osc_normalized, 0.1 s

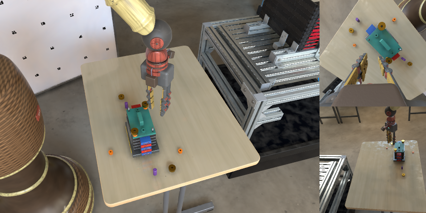R 632 -115 868, 1 -1 -100, -78 62 -2, 36. Camera 512 -713 1538, 14 66 -74, 98 -20 1

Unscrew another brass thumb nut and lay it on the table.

[-0.059, 0.084, -0.007, 0.001, 0.002, -0.123, 0.45]
